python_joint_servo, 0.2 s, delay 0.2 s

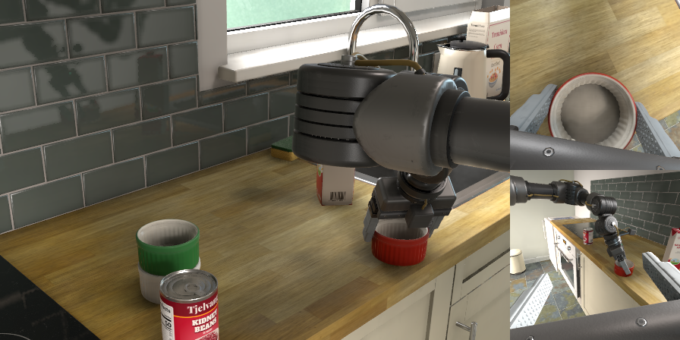R joints 39 33 -12 122 -65 20 -123, 454 -94 255, 2 100 -7, 97 0 26, 110. L joints 89 47 -99 105 -60 -26 -45, 614 299 36, 51 -6 -86, -13 -99 0, 89. Torso joints 682. Camera -231 764 508, 90 -24 -36, -26 -97 0
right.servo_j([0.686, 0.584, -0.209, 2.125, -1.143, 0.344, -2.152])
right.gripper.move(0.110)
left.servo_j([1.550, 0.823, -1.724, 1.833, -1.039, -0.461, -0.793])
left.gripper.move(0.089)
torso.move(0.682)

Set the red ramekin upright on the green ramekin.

left.servo_j([1.624, 0.848, -1.692, 1.857, -1.122, -0.398, -0.765])
left.gripper.move(0.080)
